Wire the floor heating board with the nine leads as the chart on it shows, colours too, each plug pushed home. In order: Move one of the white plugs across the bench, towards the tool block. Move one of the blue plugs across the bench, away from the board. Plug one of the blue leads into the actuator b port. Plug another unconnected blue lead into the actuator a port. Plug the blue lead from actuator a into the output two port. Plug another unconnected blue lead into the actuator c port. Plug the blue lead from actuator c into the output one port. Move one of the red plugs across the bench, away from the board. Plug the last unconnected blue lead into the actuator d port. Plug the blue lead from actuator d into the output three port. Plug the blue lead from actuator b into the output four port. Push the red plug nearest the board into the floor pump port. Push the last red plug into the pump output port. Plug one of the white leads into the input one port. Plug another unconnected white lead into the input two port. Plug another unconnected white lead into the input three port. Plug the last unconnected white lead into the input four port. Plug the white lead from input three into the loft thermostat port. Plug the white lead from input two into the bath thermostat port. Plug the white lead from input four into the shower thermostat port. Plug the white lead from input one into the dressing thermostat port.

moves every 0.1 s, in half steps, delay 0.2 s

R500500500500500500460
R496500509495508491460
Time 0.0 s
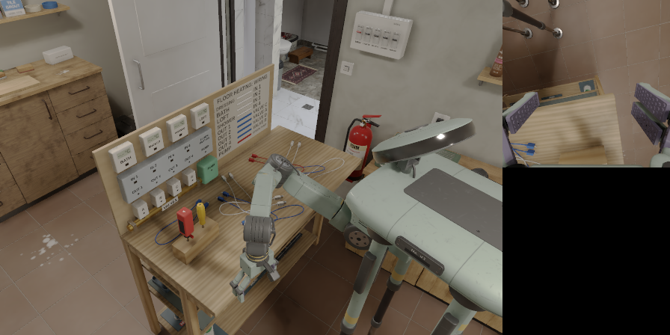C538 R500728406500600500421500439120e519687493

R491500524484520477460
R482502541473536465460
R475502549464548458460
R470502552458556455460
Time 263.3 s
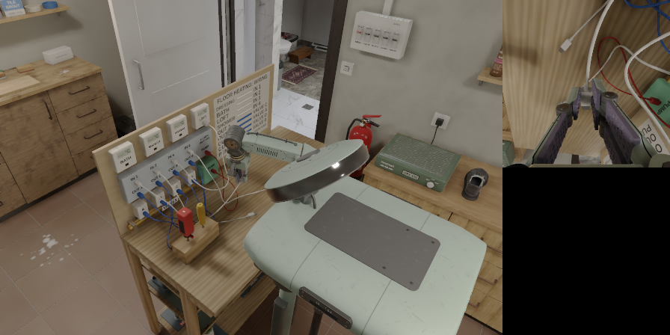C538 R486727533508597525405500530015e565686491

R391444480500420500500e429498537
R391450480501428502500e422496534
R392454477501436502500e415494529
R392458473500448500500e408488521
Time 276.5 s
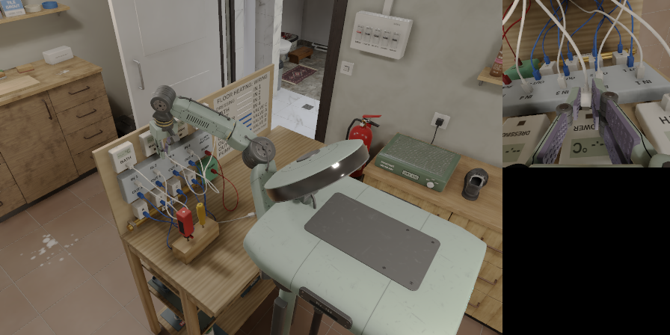C538 R415688523483597519424500434016e503673498

hold
hold
hold
R500500500
R498500501500498500500
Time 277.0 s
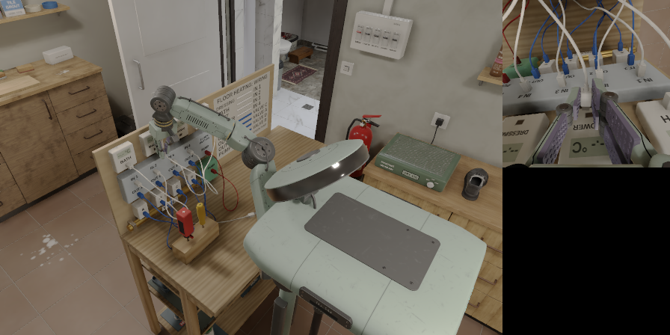C538 R415688523483597519424500434016e503673498

R494500506
R492500507499498498500
R491500505
R490500506499498498500
R492500507
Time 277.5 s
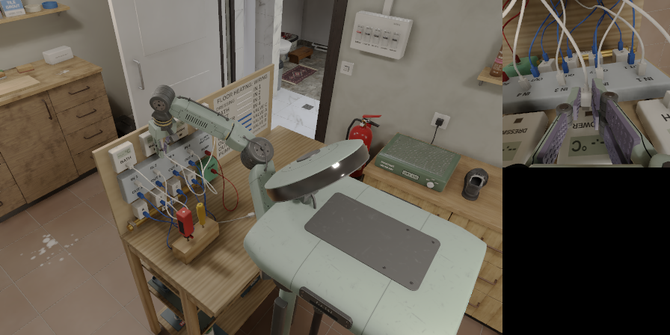C538 R414688524483597518425500434016e501673498

R492500507
R494500506
R497500502
R496500498
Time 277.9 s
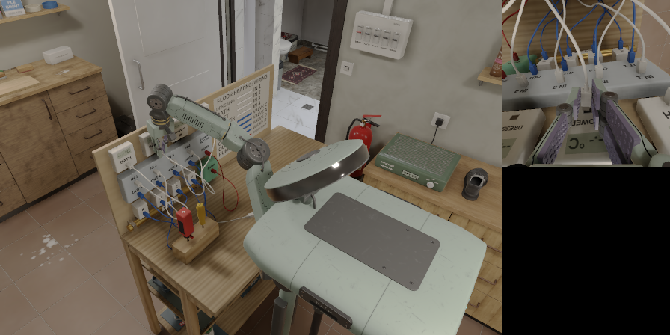C538 R412688526484597518426500433016e498674498

R496500498
R497500499
R499500503501492502500
R502500508501480502500
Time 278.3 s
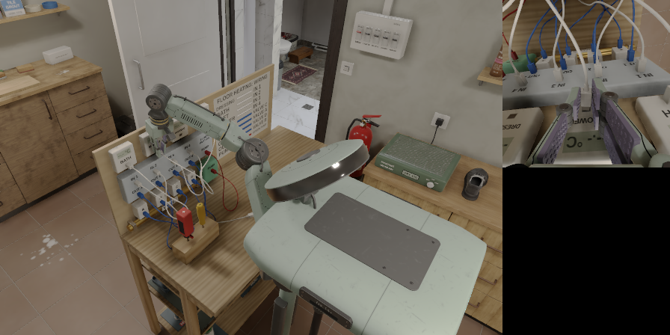C538 R411688526484597518426500433016e497674497

R502500511500478500500
R497500511500484500500
R494500510500490500500
R493502511
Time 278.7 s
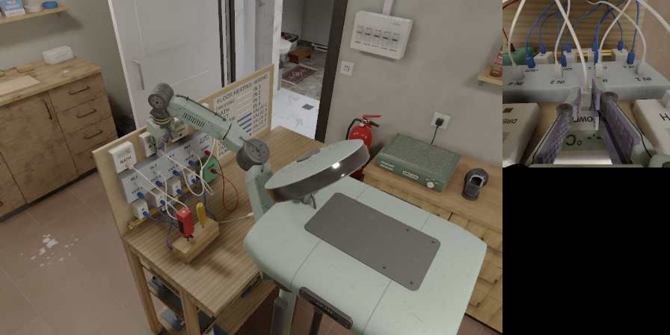C538 R411688527481597516434500425016e498675498

R492502510
R490504511
R488504512
R488504512
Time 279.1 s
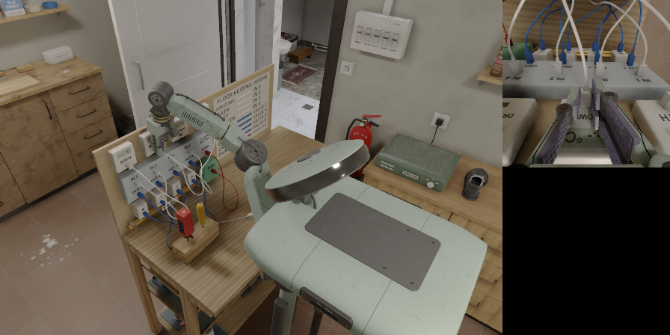C538 R411688528481597514438499422016e496675498

hold
R498502504
R499502503
R502502499e511494498
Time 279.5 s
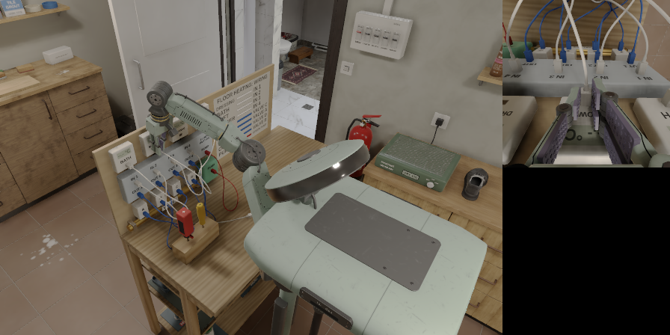C538 R410688529481597514438499422016e495676498

R502500499
hold
hold
hold
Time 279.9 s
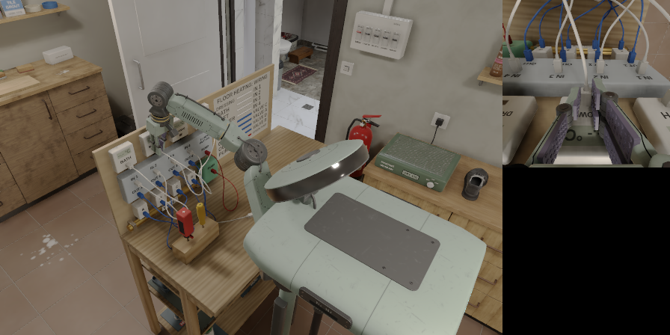C538 R410688529480597515437500422015e496675498

hold
R501500502500500500512
hold
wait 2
R502498499
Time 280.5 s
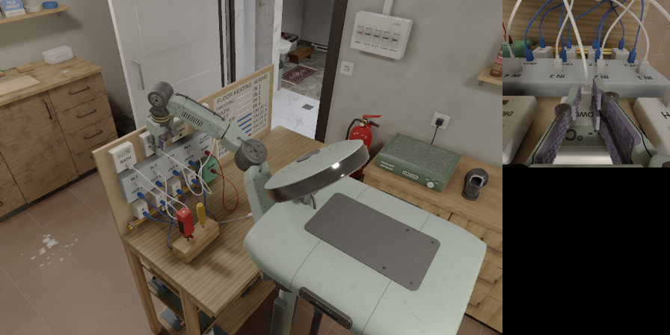C538 R410688529480597515437500422021e496675498

R509480495
R524464490
R558478485500506500500
R590506484500514500500e600498516
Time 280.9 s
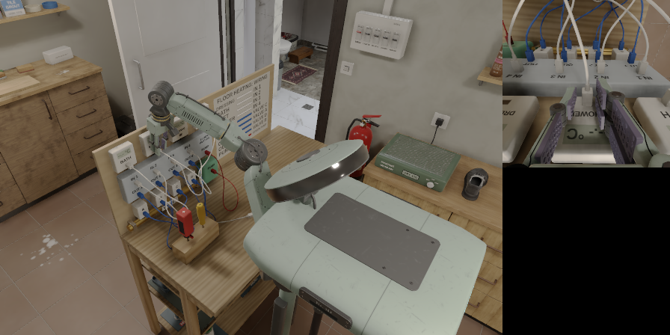C538 R411685528480597515437499422028e498673497

R606530487500528500500e620504516
R605542485499540498500e615508507
R602554484499552498500e608512499
R600562485497560499500e602512492
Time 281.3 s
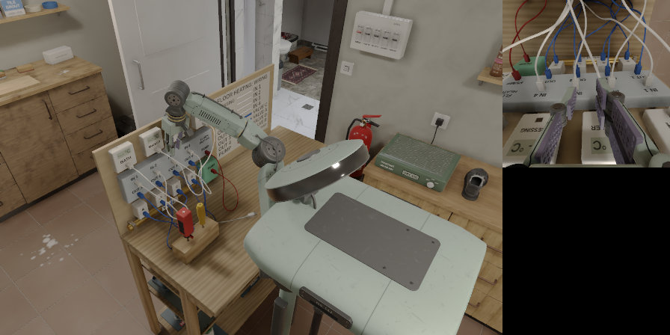C538 R428686526482597518429500430028e515673500

R593568490497562499500e586520492
R591574489497568499500e574536501
R587580491499572498500e564540502
R581584492499574498500e558532496
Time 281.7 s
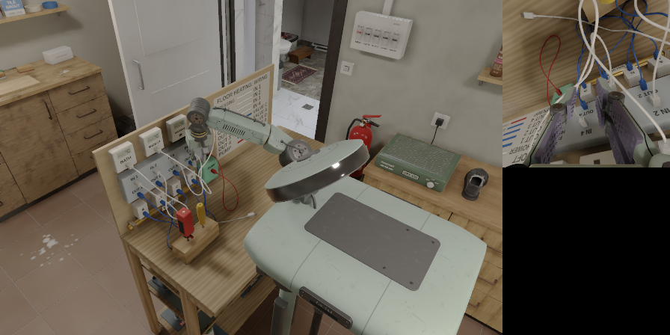C538 R452701522492597525404500471028e541679499

R575586493499574498500e554522489
R574590496500574500500e553516483
R571594498500572500500e548514483
R566596498497570499500e540516486
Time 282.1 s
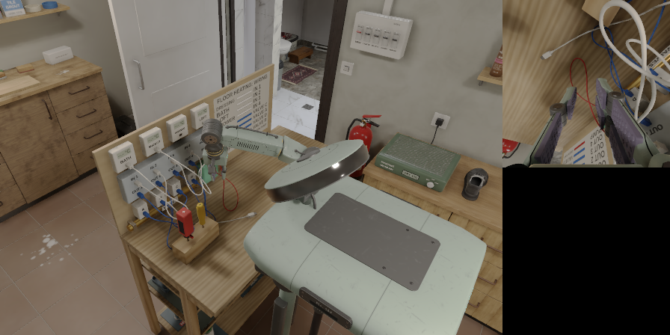C538 R468717521505597526402500520028e551683498

R559594502497562499500e535520489
R559596505500558500500
R556594504500552500500
R550588503500542500500
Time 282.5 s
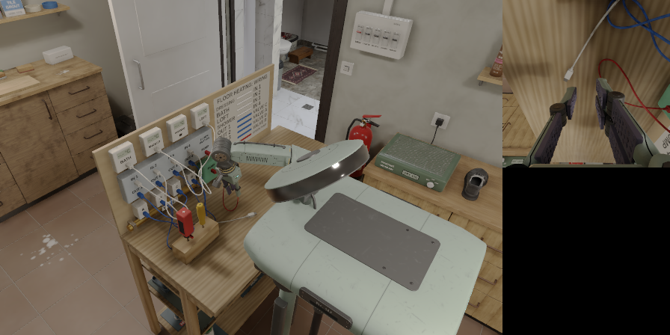C538 R482738521517597519425500566028e561687494

R539570503500530500500
R528550500500518500500e519516493
R514524501
R504506500500502500500
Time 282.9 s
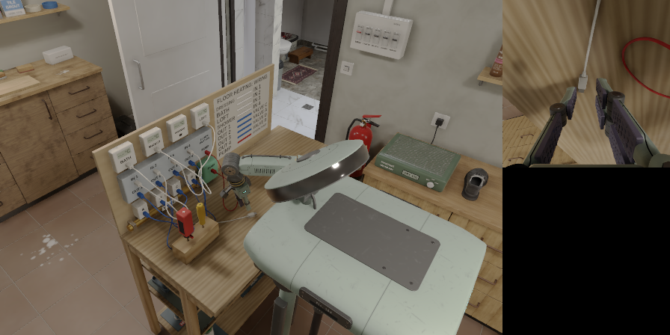C538 R493757522522597513451500587028e567695493

hold
hold
hold
hold
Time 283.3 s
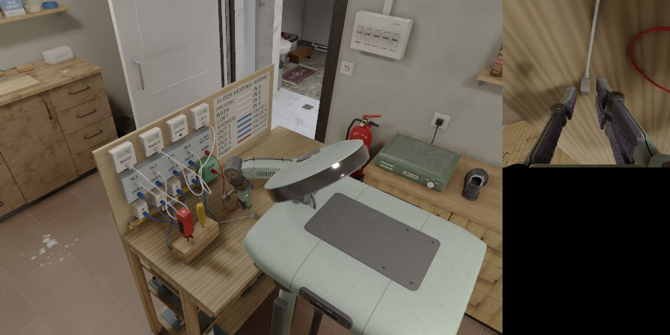C538 R495761522523597512454500589028e569695493

R500516500500510500500
R501530502500518500500
R501538502500514500500
R500536500
R499526498
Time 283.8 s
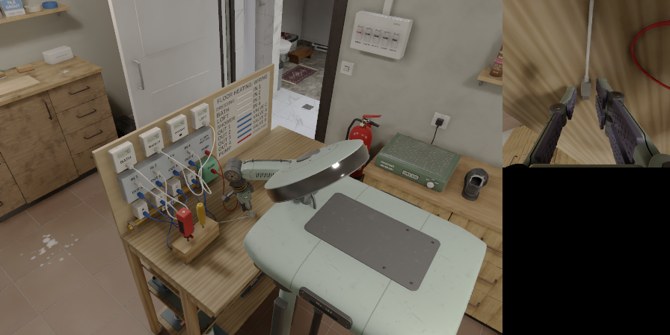C538 R495766522524597510462500592028e568698494

R500512500500500500473
R500504500
hold
hold
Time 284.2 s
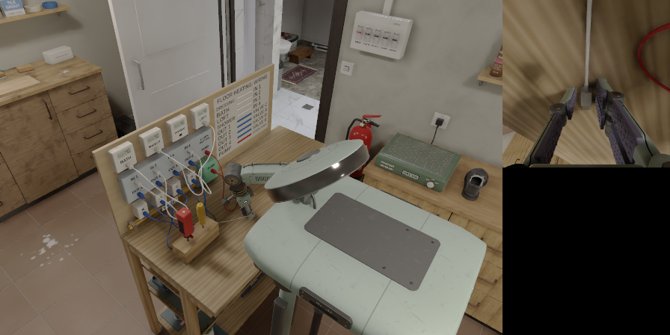C538 R495770522524597510462500593028e568700495

hold
hold
hold
hold
hold
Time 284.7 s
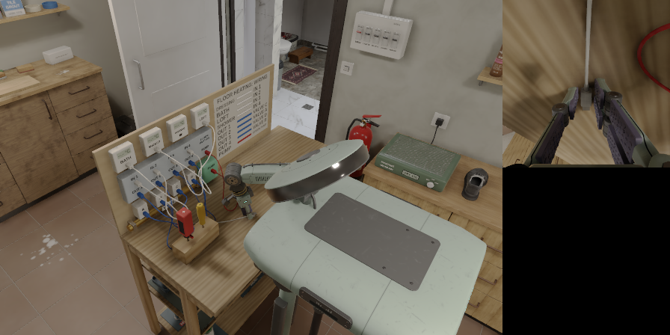C538 R495770522524597510462500593020e568700495

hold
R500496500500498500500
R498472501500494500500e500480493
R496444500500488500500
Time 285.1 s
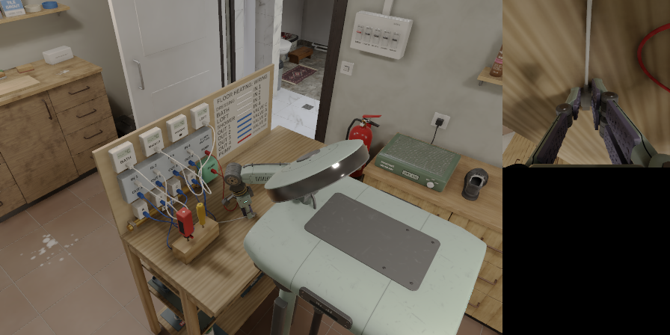C538 R495770522524597510462500593016e568700495

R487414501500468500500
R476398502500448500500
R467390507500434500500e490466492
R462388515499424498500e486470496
